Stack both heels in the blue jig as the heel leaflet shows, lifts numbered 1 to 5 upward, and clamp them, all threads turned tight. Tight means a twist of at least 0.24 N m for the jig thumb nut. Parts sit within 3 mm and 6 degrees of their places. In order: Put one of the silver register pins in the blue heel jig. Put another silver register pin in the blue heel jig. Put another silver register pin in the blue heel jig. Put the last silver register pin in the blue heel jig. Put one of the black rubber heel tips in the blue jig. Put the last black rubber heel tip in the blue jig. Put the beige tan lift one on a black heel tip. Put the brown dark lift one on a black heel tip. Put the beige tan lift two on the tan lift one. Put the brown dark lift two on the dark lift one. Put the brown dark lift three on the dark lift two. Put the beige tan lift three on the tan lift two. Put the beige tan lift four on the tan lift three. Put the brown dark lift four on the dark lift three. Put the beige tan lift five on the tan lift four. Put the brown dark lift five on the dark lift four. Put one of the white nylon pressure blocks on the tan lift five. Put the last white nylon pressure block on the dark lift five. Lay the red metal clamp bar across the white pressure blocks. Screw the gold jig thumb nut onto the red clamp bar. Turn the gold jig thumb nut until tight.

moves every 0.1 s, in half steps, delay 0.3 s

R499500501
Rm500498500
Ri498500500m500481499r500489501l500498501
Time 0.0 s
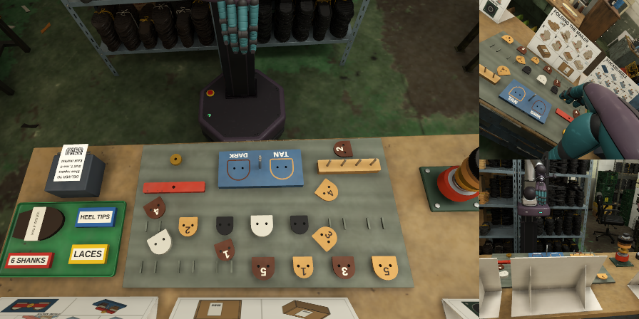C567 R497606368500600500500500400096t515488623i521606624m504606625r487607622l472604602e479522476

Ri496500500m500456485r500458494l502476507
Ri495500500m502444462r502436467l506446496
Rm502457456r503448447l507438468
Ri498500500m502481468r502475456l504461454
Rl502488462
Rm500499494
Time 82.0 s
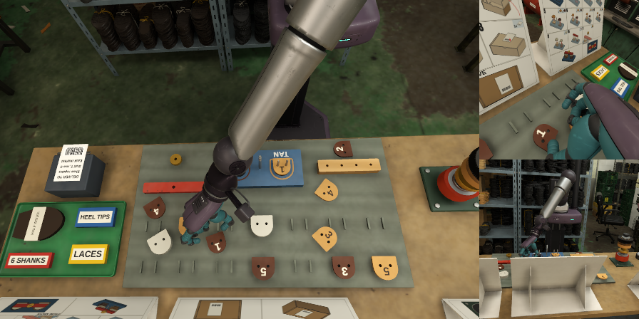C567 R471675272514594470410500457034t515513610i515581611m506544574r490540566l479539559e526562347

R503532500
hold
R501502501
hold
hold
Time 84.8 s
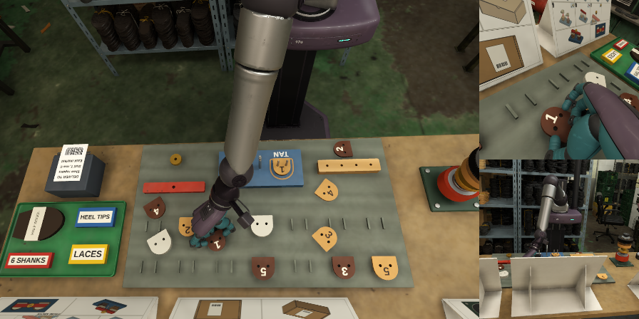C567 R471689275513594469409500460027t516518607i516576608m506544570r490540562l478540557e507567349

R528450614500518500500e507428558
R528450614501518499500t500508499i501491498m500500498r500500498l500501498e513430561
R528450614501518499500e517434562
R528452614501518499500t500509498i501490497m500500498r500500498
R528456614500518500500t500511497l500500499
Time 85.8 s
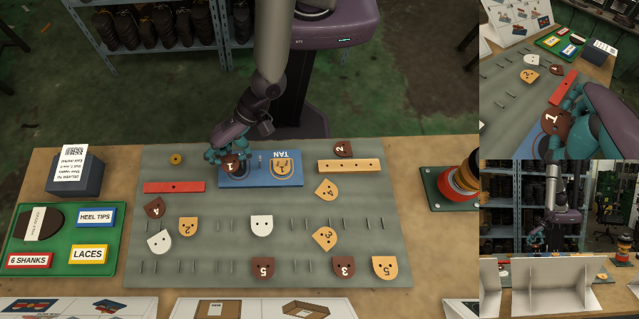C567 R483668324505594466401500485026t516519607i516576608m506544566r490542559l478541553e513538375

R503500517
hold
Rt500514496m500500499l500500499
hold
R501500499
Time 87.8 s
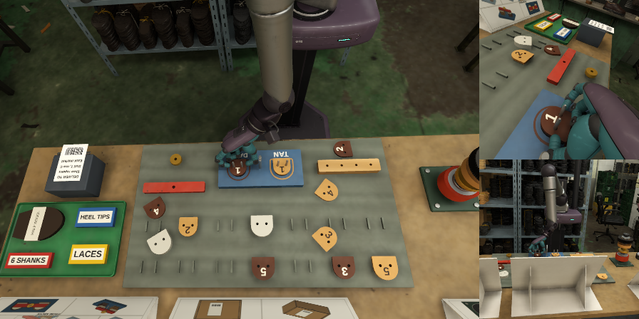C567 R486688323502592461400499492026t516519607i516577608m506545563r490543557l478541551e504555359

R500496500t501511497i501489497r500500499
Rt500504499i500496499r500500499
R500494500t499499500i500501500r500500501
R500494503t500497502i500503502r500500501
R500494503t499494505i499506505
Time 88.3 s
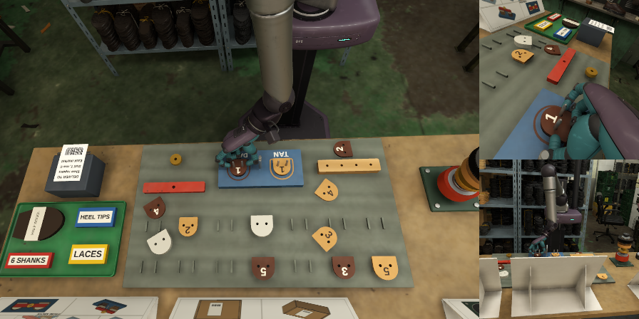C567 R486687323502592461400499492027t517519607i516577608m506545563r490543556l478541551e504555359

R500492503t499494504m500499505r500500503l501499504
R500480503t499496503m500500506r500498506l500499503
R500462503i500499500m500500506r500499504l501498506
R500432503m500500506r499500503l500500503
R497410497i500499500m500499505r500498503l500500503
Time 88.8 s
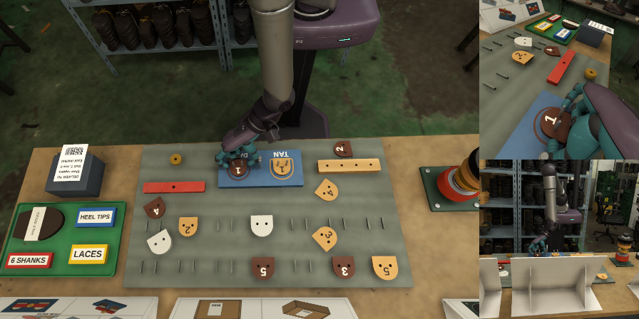C567 R486686323502592461400499492035t515513611i515583613m506544567r490542560l478541554e505553361

R483414480500502500500r500498504l500500502
R464436456501504499500r500499503
R443478432503506500500m500500501
R429512418503506500500l501500501
R422532411503508500500
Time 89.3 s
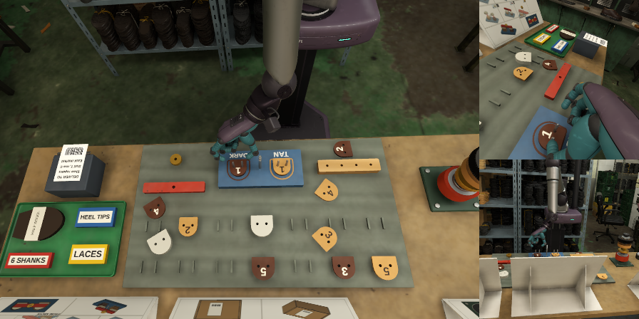C567 R484669320501592461400499494035t515512612i515581613m506543574r490540565l478540558e513540371

R419538409501508499500e470562445
R419538409501510499500l500499501e467568445
R420538410503510500500e463572449
R422536411503508500500
R427536417503508500500
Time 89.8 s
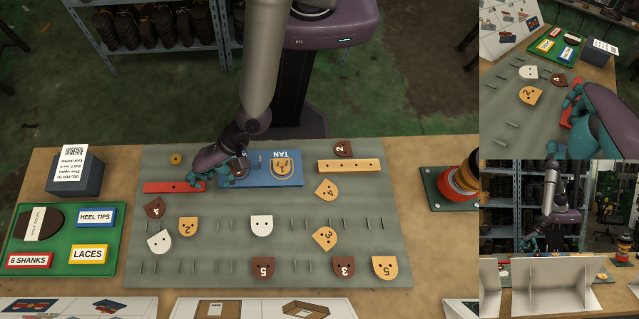C567 R466675300500593463400500499035t515512612i515581613m506543574r490540566l479539559e509551361

R446536441
R467532465500504500500
R487520487
R496508496
hold
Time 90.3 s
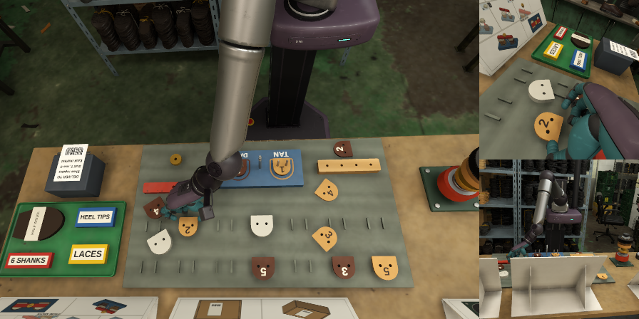C567 R452684283499594466400500505035t515512612i515582613m506543574r490540566l478539560e500566353

hold
hold
R501514504
R501526504501500501500
R500534503
R501530501
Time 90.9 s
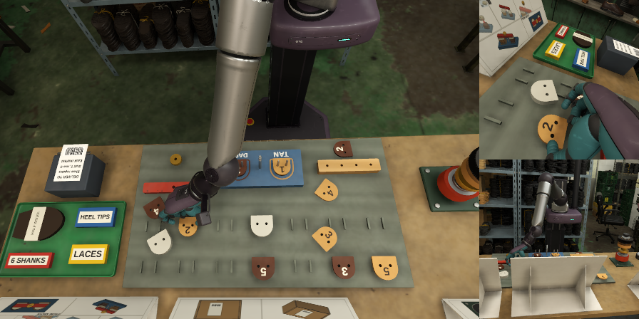C567 R451685282498594465400500505035t515512612i515581613m506543574r490540566l478539560e500568352

R501520501
R501508501
hold
hold
hold
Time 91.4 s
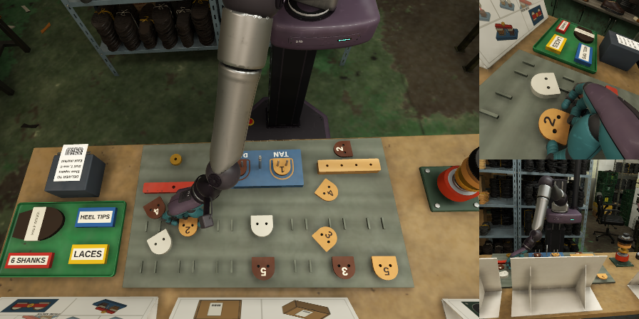C567 R451692283498594466400500505035t515512612i515581613m506543574r490540566l478539560e500573350

R501502501t501504495i501496495
R500504500
R501506499t501504495i501496495
Rt500504498i500496499
Rt500501499i500499499
Rt500504499i500496499m500500499r500500499l501500499
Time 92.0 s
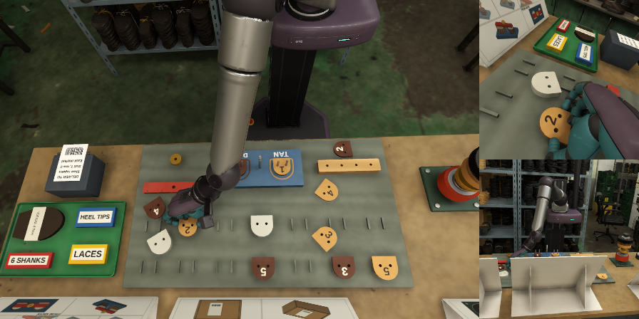C567 R451693282498594466400500505029t516516607i516577608m506543574r490540566l478539560e500574349

Rm500500497r500500498l501501498
Ri501495499r500500497
R500490503t500504499m500500497l500500498
R503478506t500505499i501494499m500500498r500501498l500500498
R518460515i501493499m500500497r500501498l500500498
R538448529t500506499i501492498r500501498l500501498
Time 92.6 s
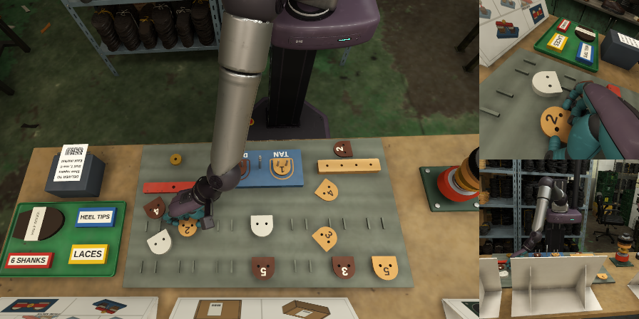C567 R451693282498594466400500505028t516517607i516578607m506543572r490540564l479540558e500574349

R561444546
R578448560t500508498i501491497m500500498r500500498l500501498
R590450569
R591452570t500510498i501489497m500501498r500501498
R591452570
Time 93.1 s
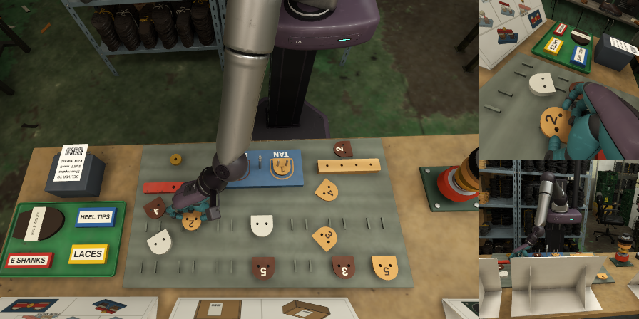C567 R459683288498594466400500505028t516517607i516577608m506543568r490541561l478540555e506561354

R591454570t500511497i502488496m500501499l501500499
R591454570
R592454572t500513496i502487496m500500498r500500498l500500498
R592462572
R594472573t500514496i502486495l500501499
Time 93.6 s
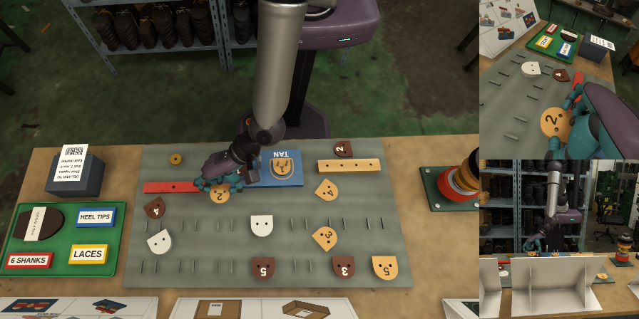C567 R479673303498594465400499505028t516517607i516577608m506545566r490542559l479541554e517546363

R595484574
R597492576i502484495m500500499r500501499l500501499
R595500574
R587506569
R568508553
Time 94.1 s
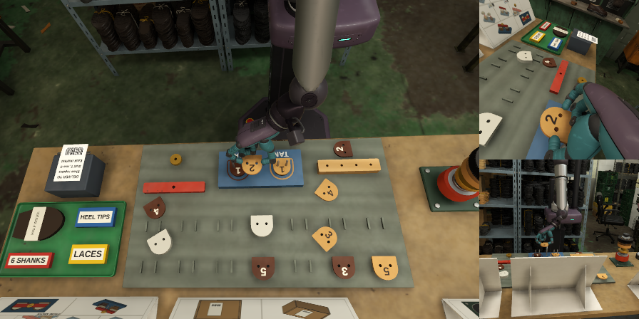C567 R501666319498594465400499505028t517518608i516577608m506544564r490542557l478542552e527537371

R547506538
R524504521
hold
R501500504
hold
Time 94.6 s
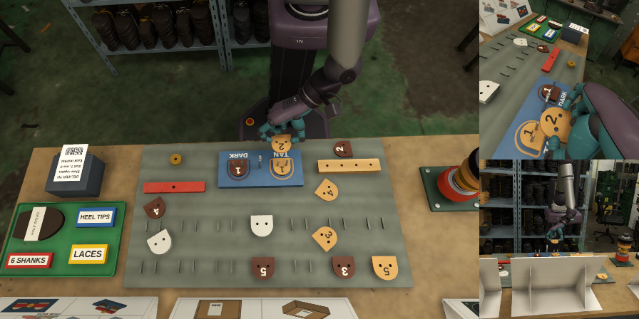C567 R517667331498594465400499505028t517518608i516577608m506544563r490543556l478542551e534536372

hold
R497510489497498500500
R497522475494494500500
R497538458493490501500
R495546451492488500500
R497546463493490501500
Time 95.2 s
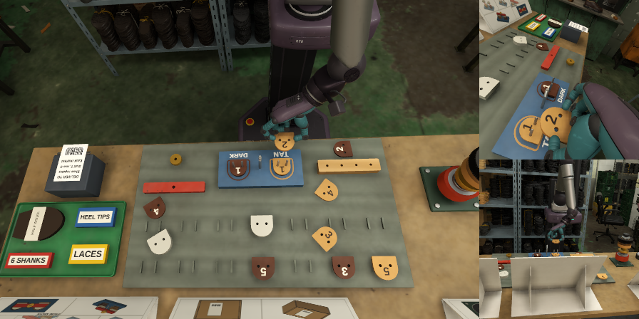C567 R518668331498594465400500504028t517518608i516577608m506544563r490543556l478542551e534537369

R497540483
R499538496497502500500
R500540500499506499500
R499542501500508500500
R499538501500508500500
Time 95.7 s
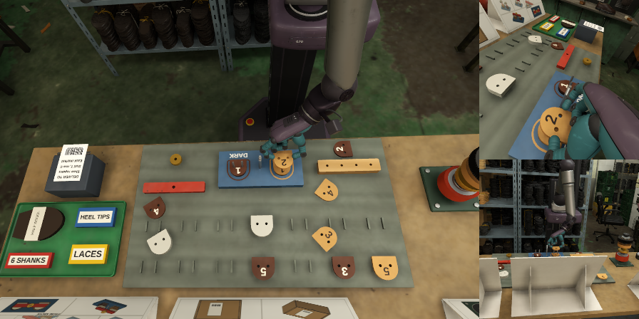C567 R517678323500592461400499498028t517518608i516577608m506544563r490543556l478542551e533547358

R499526501
hold
hold
hold
Rt499514495m500501499
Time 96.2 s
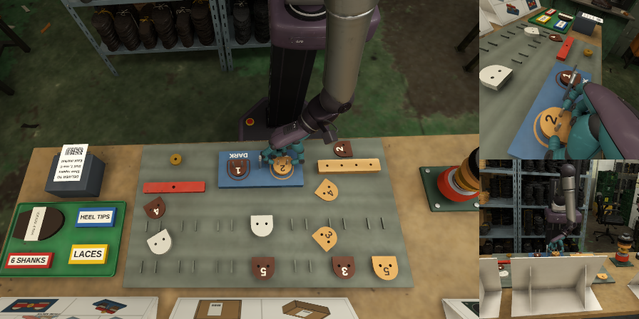C567 R517686322498592461400499503028t517518608i516577608m506544563r490543556l478542551e534554352

hold
hold
R499498501
hold
hold
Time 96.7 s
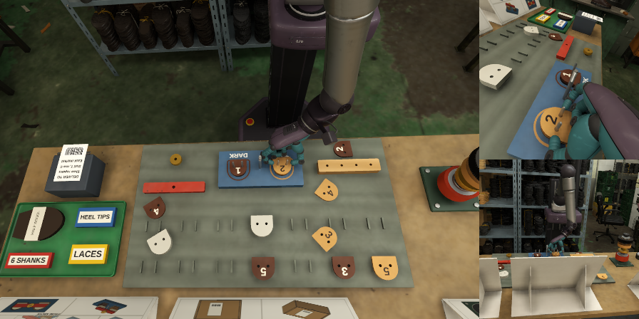C567 R517686322498592461400499503028t516518608i516578608m506545563r490543556l478542551e534554352

Rt499507498i501492498
Rt500499500i500499500
Rt500498501i500502504
Rt500496503i500502505
R499500501i500503505
Rt499497503i499502503m500500501
R499492501t499497503i499501500m500499505r500498504l500500503
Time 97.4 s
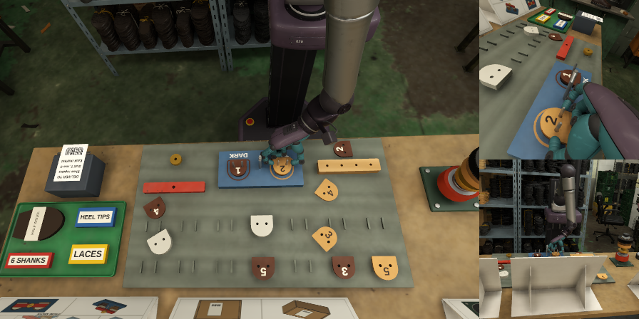C567 R517686322498592461400499503031t516516609i516579612m506545563r490543556l478542551e534554352

R499478501t500498502i500501499m500499506r500499504l501498505
R499454501m500500506r500497504l501497505
R499426501m500500506r500499505l501498504
R511418506503500500500i500501500m500499505r500499505l500500503
R534426514508498500500m500499504l500500502
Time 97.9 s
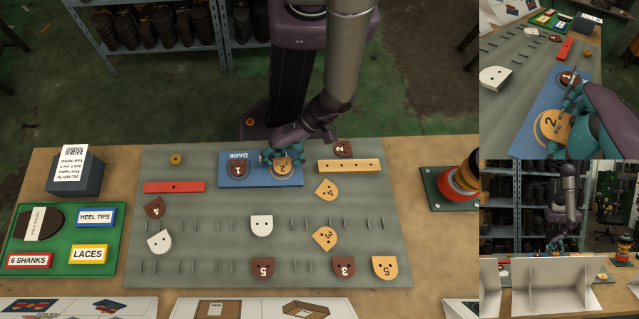C567 R517682322498592461400499503036t515512613i515581613m506544568r490541560l478540555e534550354

R561458521517498500500l500500502
R585496528523496500500r500500501
R599526530525496500500
R606538532525496500500
R608540533527496498500
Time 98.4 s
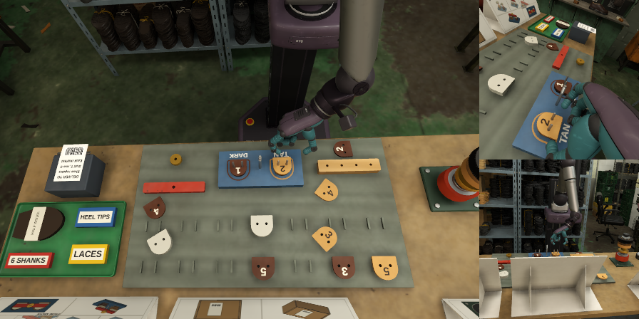C567 R526670325498595468400499502036t516512613i515582613m506544574r490540565l478539559e537540366

R606540535527494498500
R603540535527494498500
R601540532527494498500
R582538525523496497500
R552536518516498498500
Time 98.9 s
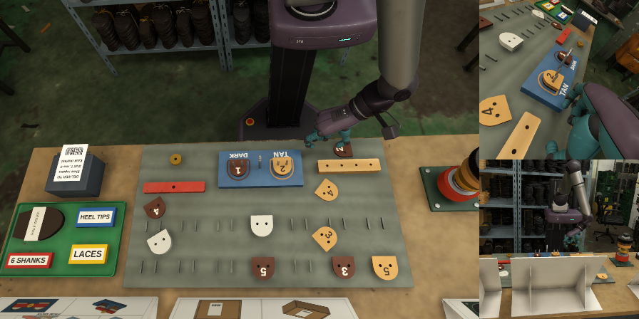C567 R551679333499599488400499498036t516512613i515582613m506544574r490540566l478539559e546548357

R524528510
hold
R500504503
hold
hold
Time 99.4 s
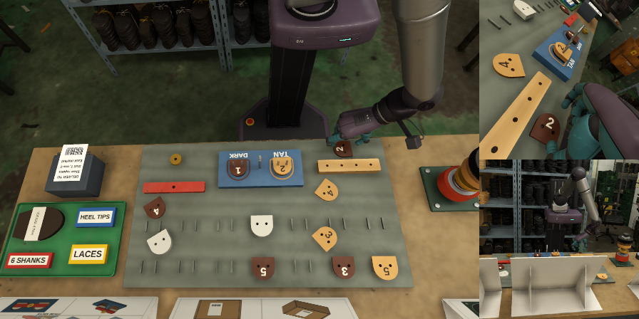C567 R563686337500600500400500496036t516512613i515582613m506544574r490540566l478539559e552557350

R497514500
R497530500
R497538500501500499500
R497534500
R499520501
hold
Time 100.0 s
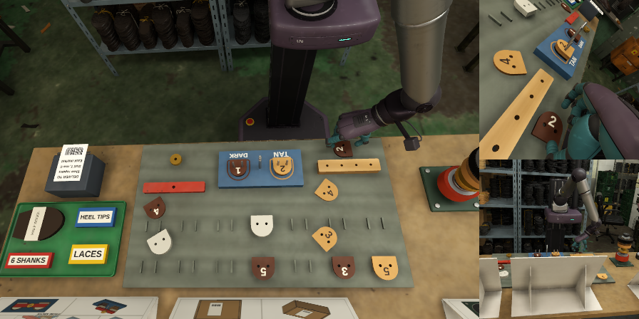C567 R563690337500600500400500496036t516512613i515582613m506544574r490540566l478539559e553560348

hold
R499500501
hold
Rt501505494i501495494
R499504501
R499508501i500495495
Rt500504498i500496499
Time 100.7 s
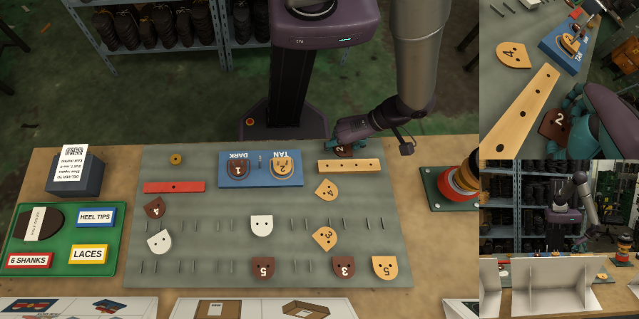C567 R563693337501600500400501496036t515512612i515582613m506544574r490540566l478539559e554562347

R499504501i499500500
Ri500497500
Rt500504499i501495499m500500497r500500497l501500497
R497504503
Rm500500497r500500497
Rm500500497r500500497l500500498
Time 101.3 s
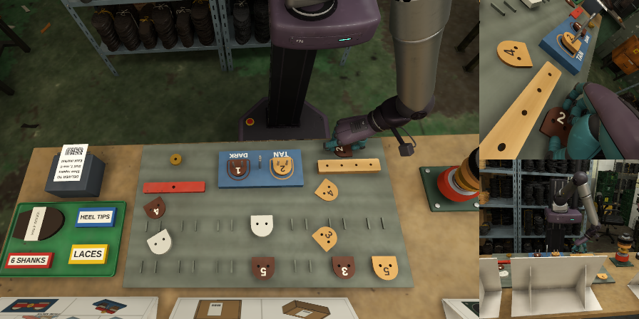C567 R563694337500600500400501496028t516517607i516578607m506544574r490540566l478539559e554563346

hold
R497496503i500495500m500500497r500500497l500500498
R497488503
R497474503m500500497r500501498l500501498
R497462497
R500462475t500504499i501494498m500500497r500501498l500501498
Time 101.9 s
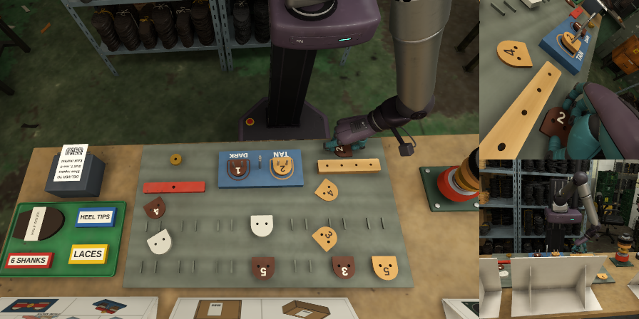C567 R563694337501600500400501496028t516517607i516578607m506544568r490540560l479539555e554563347

R502470446
R505484409
R508494387m500501498r499501499l500501499
R508504375
R506510377499500501500
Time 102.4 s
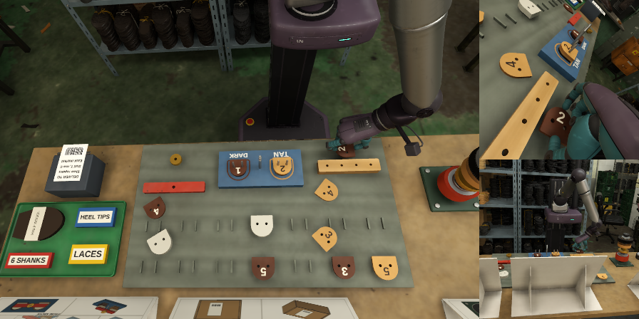C567 R563687331501600500400501496028t517518607i516578608m506544564r491541558l478541552e550559348

R505522390r500501499
R504530411
R502532446
R501526476
R499516496
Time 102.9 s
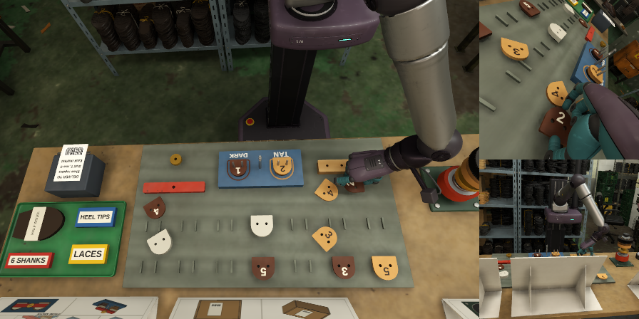C567 R565690304500600501400500496029t517518607i516578608m506545563r490542557l478542551e550571341

hold
hold
R499498501t499503499i500496499
Rt500501500i500499500
R499496501t500499500i500501500
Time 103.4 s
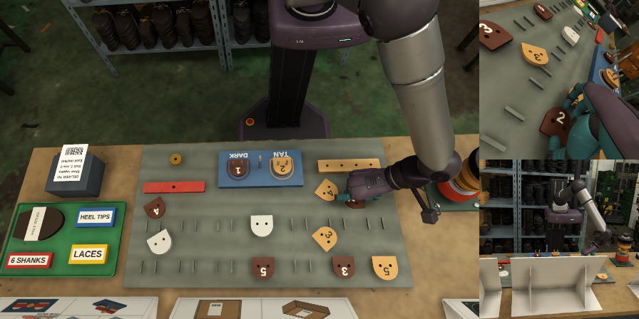C567 R565694299500600500400500496029t517517607i516577607m506545563r490542556l478542551e551575340

R500494503t499497502i499503504
R499492504t499495504i499505507
R497490503t499495505i499503505m500499504r500499502l500499501
R499480501m500499506r500498506l501497503
R499468501499496499500m500500507l501498505
R499458501500480494500m500500506l500499503
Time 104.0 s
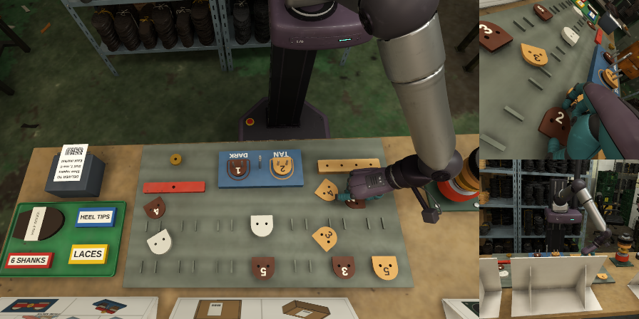C567 R565693299500600500400500496035t516513611i515582613m506544563r490542557l478541552e550574340

R497458503499462490500m500500505r500500502l500500502
R496470501499446487500m500499504r500500502l500500502
R496484501497436486500r500500502
R496494501494432483500m500500501r500500502
R497496500491430483500r500500502l501500502
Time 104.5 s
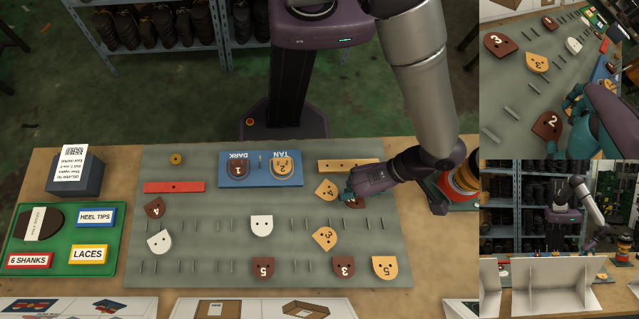C567 R566686299505600500403505476036t515511612i515582613m506544573r490540563l478539556e546565344

R496496501490432485500
R496496501489432483500
R497498503489432483500l500500501
R497498503486432483500
R496498504483432483500
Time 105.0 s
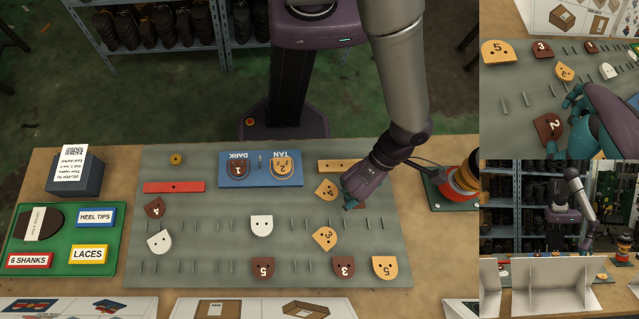C567 R566685298517599500430512429036t515511612i515582613m506543574r490540566l479539559e538556349

R497498503483434483500e388522502
R497498503483436483500
R497498500480442483500
R497506500483456486500
R499514499487474490500
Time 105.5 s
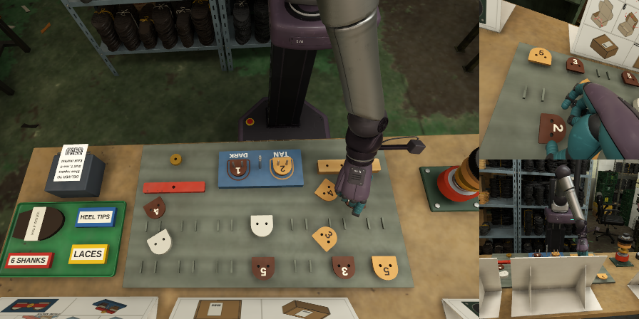C567 R566685299528596501477508403036t515511612i515582613m506543574r490540566l479539560e519557351

R500512497494488494500
hold
hold
R499500501
hold
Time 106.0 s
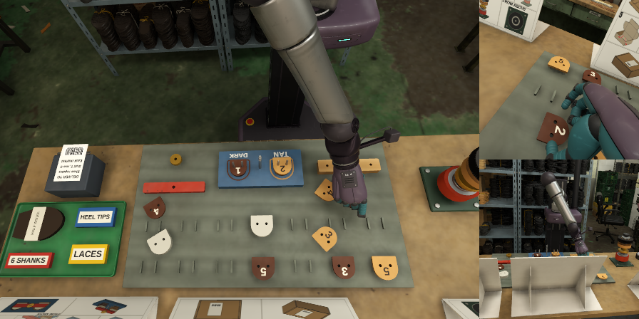C567 R566687298534594501499501400036t515511612i515582613m506543574r490540566l479539560e502567352

R499502501
R500514503
R499528504497500500500
R499536504
R500532503
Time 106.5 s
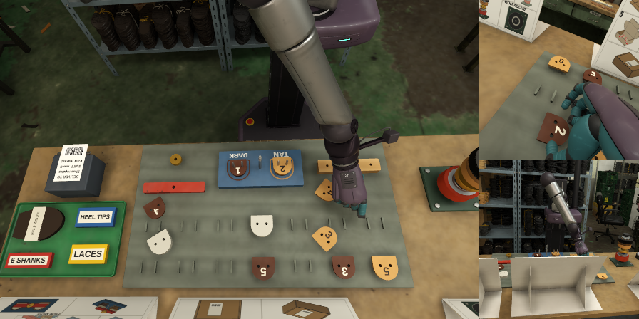C567 R566688298534594501499501400036t515511612i515582613m506543574r490540566l479539560e502568351

R500520503
R500510503
hold
Rt499500500
hold
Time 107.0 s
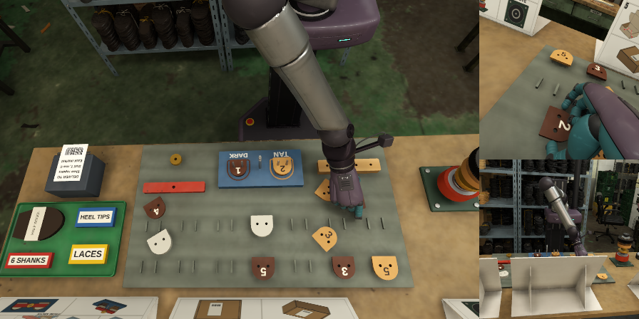C567 R566693299534594500499500400036t516512612i515582613m506543574r490540566l479539560e500574349

Rt499501498i501498496
R500506503t500505495i501495495
R501508501
R503506500t500505497i500496498
R501504501i500501500
Rt500504500i500497500m500500499r500500499l500500499
Rm500500498r500500498l500500498
